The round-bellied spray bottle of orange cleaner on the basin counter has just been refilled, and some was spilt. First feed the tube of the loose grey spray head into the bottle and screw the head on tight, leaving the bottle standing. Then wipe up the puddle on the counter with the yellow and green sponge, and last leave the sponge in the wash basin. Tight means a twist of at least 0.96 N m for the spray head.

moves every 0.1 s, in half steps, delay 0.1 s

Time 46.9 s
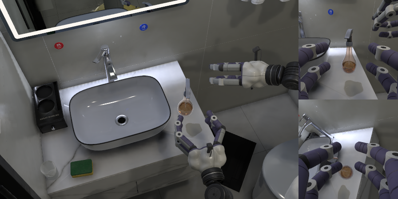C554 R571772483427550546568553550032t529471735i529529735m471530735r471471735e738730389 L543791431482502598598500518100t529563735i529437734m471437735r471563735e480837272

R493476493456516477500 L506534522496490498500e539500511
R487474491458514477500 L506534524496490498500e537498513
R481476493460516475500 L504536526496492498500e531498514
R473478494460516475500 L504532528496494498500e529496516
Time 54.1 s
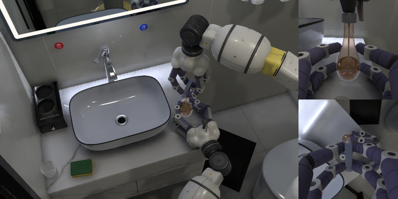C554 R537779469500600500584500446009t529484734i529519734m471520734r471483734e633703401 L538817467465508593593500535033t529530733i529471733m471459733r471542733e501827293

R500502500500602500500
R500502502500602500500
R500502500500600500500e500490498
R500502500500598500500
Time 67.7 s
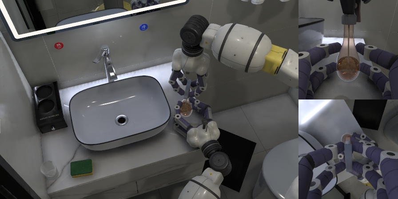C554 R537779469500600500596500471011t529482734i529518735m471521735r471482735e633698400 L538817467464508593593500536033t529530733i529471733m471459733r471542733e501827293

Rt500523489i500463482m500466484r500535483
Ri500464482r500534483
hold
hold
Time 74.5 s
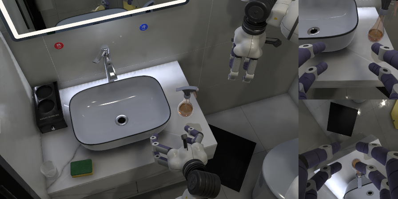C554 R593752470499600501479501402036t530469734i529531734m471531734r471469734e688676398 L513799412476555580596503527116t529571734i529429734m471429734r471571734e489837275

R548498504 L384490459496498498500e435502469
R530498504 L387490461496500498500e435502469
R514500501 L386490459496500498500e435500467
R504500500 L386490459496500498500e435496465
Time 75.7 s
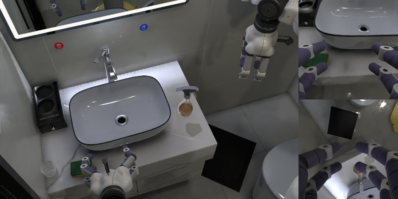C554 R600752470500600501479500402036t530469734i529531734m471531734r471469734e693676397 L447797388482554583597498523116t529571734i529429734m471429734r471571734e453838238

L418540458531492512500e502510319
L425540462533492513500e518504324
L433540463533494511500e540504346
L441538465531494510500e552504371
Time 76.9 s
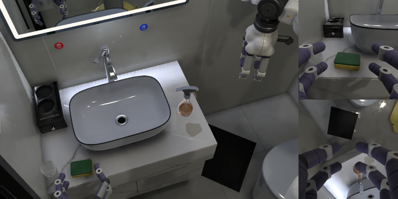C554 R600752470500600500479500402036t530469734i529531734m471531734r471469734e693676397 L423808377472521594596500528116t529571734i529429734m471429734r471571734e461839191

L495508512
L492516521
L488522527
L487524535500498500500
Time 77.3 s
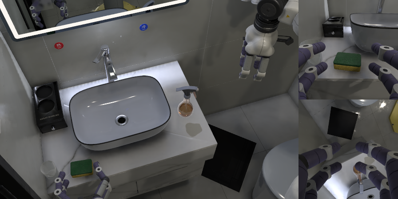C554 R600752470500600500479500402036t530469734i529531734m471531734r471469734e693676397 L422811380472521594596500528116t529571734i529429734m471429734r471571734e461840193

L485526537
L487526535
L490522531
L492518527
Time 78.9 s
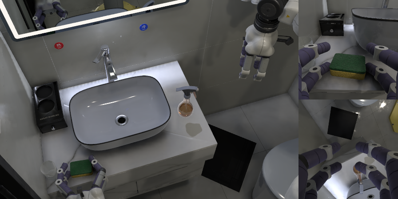C554 R600752470500600500479500402036t530469734i529531734m471531734r471469734e693676397 L418818391471521594596500529085t529555735i529444735m471442735r471558734e461842204

Lt500491498i500515497m500517497r500483497
Lt500497500i500504500m500505500r500495500
Lt500500501i500500501m500501500r500499500
Lt500493499i500510499m500514498r500487498
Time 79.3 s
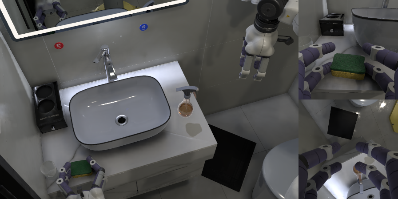C554 R600752470500600500479500402036t530469734i529531734m471531734r471469734e693676397 L418818391471521594596500529070t529548734i529453734m471447735r471553735e461842204

Lt500499500i500501500m500503500r500498500
Lt500493498i500510498m500511498r500489498
Lt500504501i500493501m500501500r500497500
Lm500502500r500496500
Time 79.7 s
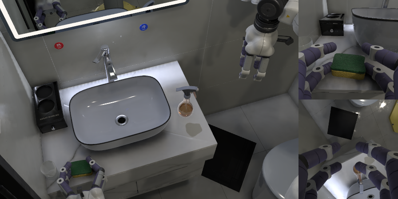C554 R600752470500600500479500402036t530469734i529531734m471531734r471469734e693676397 L418818391471521594596500529059t529544733i529459733m471450734r471551734e461842204

Lm500502500r500496500
Lm500504500r500495500
Lm500505500r500494500
L502496496r500493500
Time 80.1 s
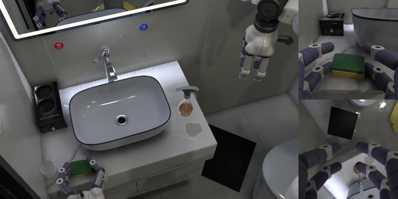C554 R600752470500600500479500402036t530469734i529531734m471531734r471469734e693676397 L418818391471521594596500529070t529548735i529452734m471448735r471551735e461842204

L503490492m500506499
L507482487m500507499r500493499
L511474485496500498500r500493499
L521462484492502497500m500508498e474492504
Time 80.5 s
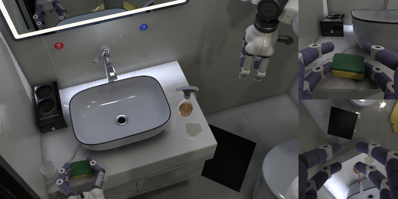C554 R600752470500600500479500402036t530469734i529531734m471531734r471469734e693676397 L419815389471522593596500529070t529548735i529452734m471449735r471550735e461842203

L531454487488504495500r500493498e461488517
L546448494479506494500m500508499r500493498e447484542
L558446501473508490500m500507499r500493498e438480573
L565446509469508488500e437478609
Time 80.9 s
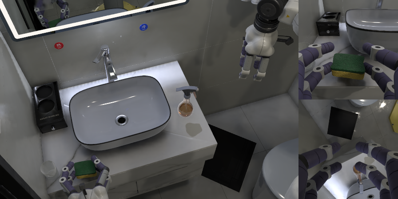C554 R600752470500600500479500402036t530469734i529531734m471531734r471469734e693676397 L426807387475532591596500527070t529548735i529452734m471451735r471549735e455840206

L569448514465510487500e472490647
L576452520465510487500e491488665
L586454523467510489500e493478665
L592466525473506492500m500507499e496474647
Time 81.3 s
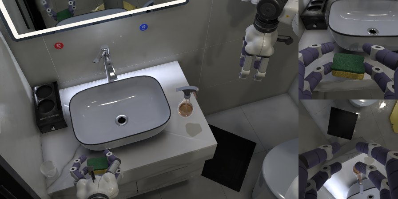C554 R600752470501600500479500402036t530469734i529531734m471531734r471469734e692676397 L443797389484555582598497521070t529548735i529452734m471451735r471548734e449836238

L599476528479504494500e512478627
L605488532486500495500e532488602
L611494533e547494585
L615500533e558502568
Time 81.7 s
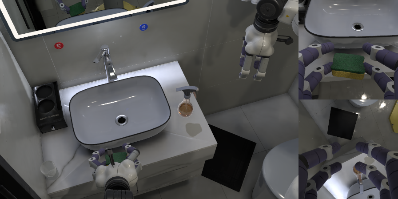C554 R600752470500600500479500402036t530469734i529531734m471531734r471469734e692676398 L461795394486563577598497521070t529548735i529452734m471452735r471548734e453834255

L615502533498500500500e561504559
L613504533500498500500e562500553
L613504533500498500500e564500551
L613506533e568500549
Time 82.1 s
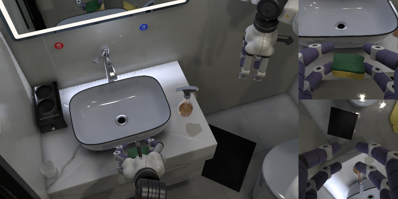C554 R600752470500600500479500402036t530469734i529531734m471531734r471469734e692676398 L484795400483563576597498523070t529548735i529452734m471452735r471548734e465834268

L613504533500500500500e568496547
L613504533500500500500e568494545
L611506531502500500500e567494537
L609510533506500502500e562500523
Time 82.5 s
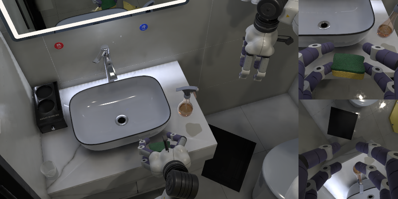C554 R600752470500600500479500402036t530469734i529531734m471531734r471469734e692676397 L510797407481563575597499526070t529548735i529452734m471452735r471548734e483833281

L601516532510500503500e551504506
L595526531518500505500e537514483
L587534531525500506500e523522464
R500500500 L581542532533500509500e510528449
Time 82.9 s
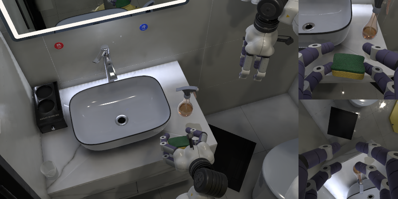C554 R600752470500600500479500402036t530469734i529531734m471531734r471469734e692676397 L528800413477556579596500528070t529548735i529452734m471452735r471548734e491833282

L573546532537500511500e499528442
L564552527537502509500e493526442
L558554525535504509500e490522449
L546554520529504508500e489518459
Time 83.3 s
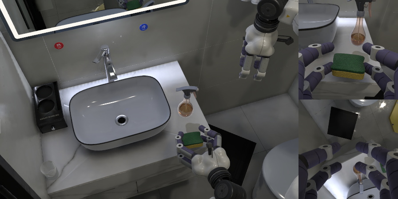C554 R600752470500600500479500402036t530469734i529531734m471531734r471469734e693676397 L542807420471535589595501531070t529548735i529452734m471452735r471548734e495838274

L533550513521504506500e487512469
L519542509512504503500e486508477
L508536503506504502500r500493499e484506481
L500528502502504500500
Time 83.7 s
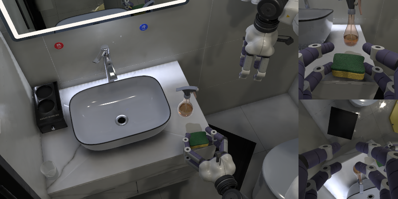C554 R600752470500600500479500402036t530469734i529531734m471531734r471469734e693676397 L549816423470521593595500531070t529548735i529452734m471452735r471548734e496840268

L498518500
L498508500
hold
hold
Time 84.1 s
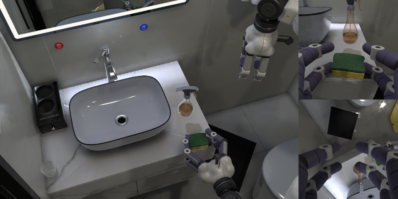C554 R600752470500600500479500402036t530469734i529531734m471531734r471469734e693676397 L549819423471520594596500530070t529548735i529452734m471452735r471548734e494841266

hold
L496500506
L495500514
L490502527
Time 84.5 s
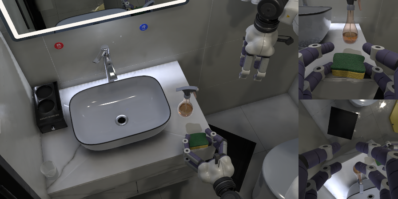C554 R600752470500600500479500402036t530469734i529531734m471531734r471469734e693676397 L548819424471521593596500529070t529548735i529452734m471452735r471548734e494841267

L489502537e496490524
L487500541e494488529
L487500543r500494499e494488529
L487500543e496488526
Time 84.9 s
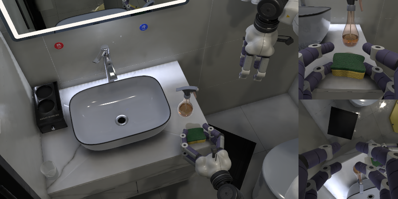C554 R600752470500600500479500402036t530469734i529531734m471531734r471469734e693676397 L546819432471521593595500530070t529548735i529452734m471452735r471548734e494839272

L485502543e494488525
L485500543e494486525
L487500541e496488524
L499500536e502488524
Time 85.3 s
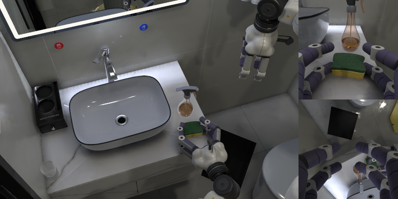C554 R600752470500600500479500402036t530469734i529531734m471531734r471469734e693676397 L543819441471521593595500530070t529548735i529452734m471452735r471548734e494836278

L508500529
L521500516
L528500500
L526502480
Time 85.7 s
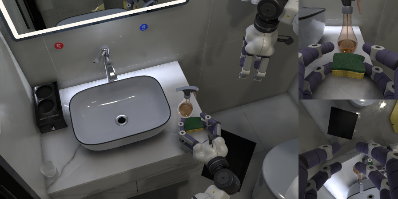C554 R600752470500600500479500402036t530469734i529531734m471531734r471469734e693676397 L547819445471521593596500530070t529548735i529452734m471452735r471548734e497834281

L519502466e505510482
L517502459m500506499e498512478
L515500459
L515500459
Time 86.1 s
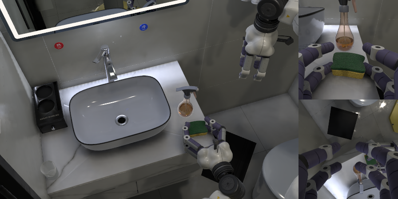C554 R600752470500600500479500402036t530469734i529531734m471531734r471469734e693676397 L550819438471521594596500529070t529548735i529452734m471452735r471548734e497836278

L513500457
L513500457e502510476
L513500461e500510478
L510500471e503506486
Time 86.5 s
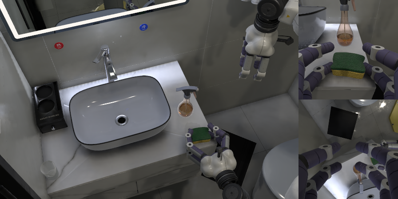C554 R600752470500600500479500402036t530469734i529531734m471531734r471469734e693676397 L553819430472521594596500529070t529548735i529452734m471452735r471548734e498839272

L507502481r500495499
L503500492
hold
hold
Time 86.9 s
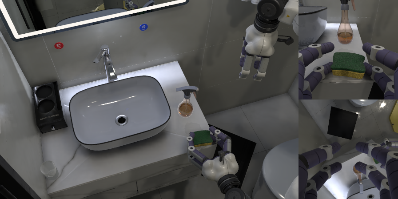C554 R600752470500600500479500402036t530469734i529531734m471531734r471469734e693676397 L554819426471521594596500529070t529548735i529452734m471452735r471548734e498840270

hold
L498490500
L496478500
L490456501498502498500
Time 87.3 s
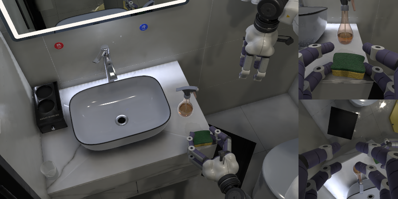C554 R600752470500600500479500402036t530469734i529531734m471531734r471469734e693676397 L554817426471521594596500529070t529548735i529452734m471452735r471549734e498840270

L486440501496502498500e496490524
L480418504e497484536
L478406506496500500500e500480544
L468398507494502498500e500476546
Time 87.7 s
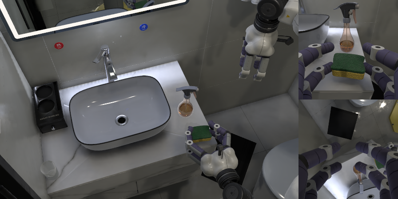C554 R600752470500600500479500402036t530469734i529531734m471531734r471469734e693676397 L550802427473523593596501528070t529548735i529452734m471452735r471549734e497837276

L458402507492502499500r500494499e492474549
L443412511492502499500e482472548
L431420514492502499500e471472544
L413432515490504497500e459472539
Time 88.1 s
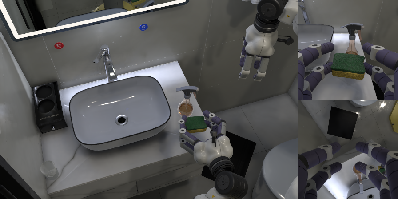C554 R600752470500600500479500402036t530469734i529531734m471531734r471469734e693676397 L539784429476529592597501525070t529548735i529452734m471452735r471549734e494832285

L405446516488504497500e451472536
L395454518488504497500e445470535
L393458521488504497500e442468531
L391470521486504497500e440468525
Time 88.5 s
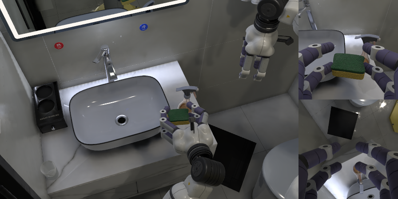C554 R600752470500600500479500402036t530469734i529531734m471531734r471469734e693676397 L519774432481538590598501521070t529548735i529452734m471452735r471549734e482826292

L393482523488504499500e439470519
L392496525488504499500r500493499e439476511
L390508527488504497500e438478503
L390514529488504497500r500493500e438478499
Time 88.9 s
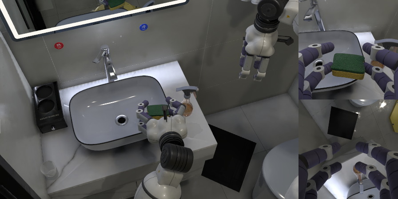C554 R600752470500600500479500402036t530469734i529531734m471531734r471469734e693676397 L498773437485547587599501516070t529548735i529452734m471452735r471548734e469820295

L390520529488504499500e437478495
L394526531488506499500e441480495
L404532532490504497500r500493499e451480494
L417540535492504499500e461484495
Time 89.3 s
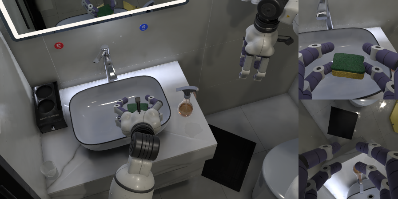C554 R600752470500600500479500402036t530469734i529531734m471531734r471469734e693676397 L479777443489554583599501512070t529548735i529452734m471452735r471548735e460816295

L433548539494502498500r500493498e472488496
L449558544494502498500
L466564547496502500500
L477566544498500500500r500494498
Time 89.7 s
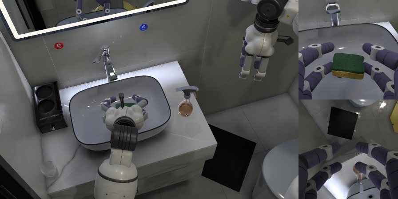C554 R600752470500600500479500402036t530469734i529531734m471531734r471469734e693676397 L466788452493559580600500509070t529548735i529452734m471452735r471548735e453813295

L487566539498500500500
L492560531
L496552522r500495499
L499542514e503510490
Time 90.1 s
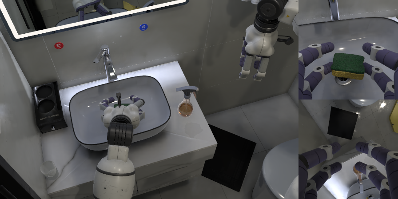C554 R600752470500600500479500402036t530469734i529531734m471531734r471469734e693676397 L462801460493561579600500509070t529548735i529452734m471452735r471548734e455814295

L503530508
L504520502
L504512502
L502506502
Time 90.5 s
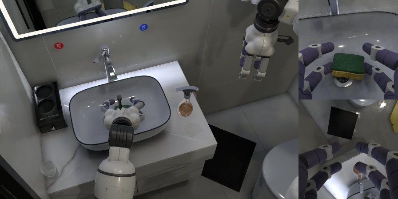C554 R600752470500600500479500402036t530469734i529531734m471531734r471469734e693676397 L463805461493560580600500509070t529548735i529452734m471452735r471548734e455815293

hold
hold
hold
L500504502
